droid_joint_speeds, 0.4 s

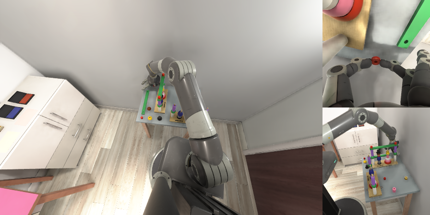R joints -32 66 13 65 -35 46 -73, 650 460 32, 19 8 -98, -40 91 0, 19, tips 0 -23 158, 30 114 166, 0 19 160, -30 115 165. Torso joints 769. Camera 2 177 870, 45 15 -88, 31 -95 0

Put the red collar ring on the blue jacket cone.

[0.04, -0.35, 0.05, 0.08, 0.00, 0.31, -0.16, 0.97, 0.000, 0.000, 0.000, 0.000, -0.011, 0.008, 0.000, 0.000, 0.000, 0.000, -0.023, 0.014, 0.000]
